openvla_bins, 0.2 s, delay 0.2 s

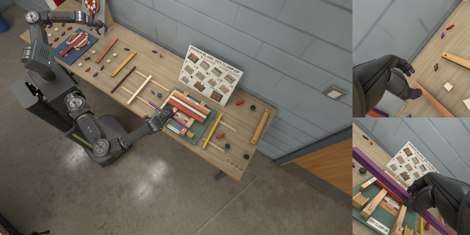R -49 -18 1214, 12 21 97, 53 -84 11, 7, tips 14 28 104, 20 48 105, 5 47 105, -9 36 47, -18 35 43. L -556 -644 1502, 0 39 92, -74 62 -26, 40, tips 13 -13 104, 20 -66 105, 5 -65 105, -9 -34 55, -18 -33 50. Base. Camera 1355, 0 -39 -92

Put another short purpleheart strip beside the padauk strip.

127 127 128 128 128 128 0 128 128 128 128 128 128 128 128 128 128 128 128 128 128 128 128 127 129 128 128 128 125 128 128 128 128 128 128 128 128 128 128 128 128 128 128 128 128 128 128
